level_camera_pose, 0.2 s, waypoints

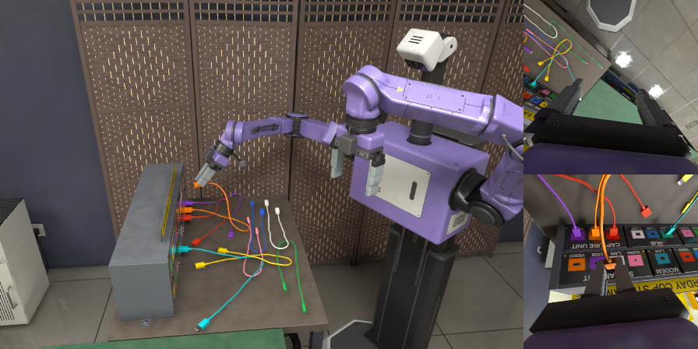R -203 644 1201, -58 78 -23, 35 -1 -94, 20. L 214 411 778, 0 100 0, 59 0 -81, 94. Camera 821, 1 46 89, 100 -1 0
R449661550442578477535499406020 L553603445500600500559500419094

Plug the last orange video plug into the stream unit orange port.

R446662563439579489518500402000 L553603444
